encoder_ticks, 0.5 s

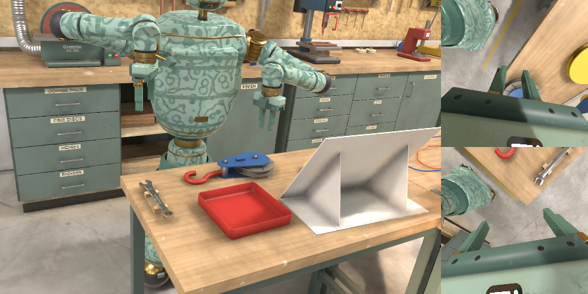R joints 132 62 -109 115 143 -112 28, 438 -296 244, 1 1 -100, 87 -50 0, 110. L joints 74 43 -67 128 127 -133 -116, 393 166 116, 1 0 -100, 90 44 1, 30. Torso joints 273. Base. Camera 1608 -560 622, -84 38 -40, 38 92 8
3545,2752,809,3359,3679,774,2365,110,2895,2536,1289,3500,3487,534,730,30,273,0,0,2048

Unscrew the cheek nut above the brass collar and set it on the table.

3545,2752,809,3359,3679,774,2365,110,2894,2536,1290,3500,3487,534,729,30,273,60,-73,2098
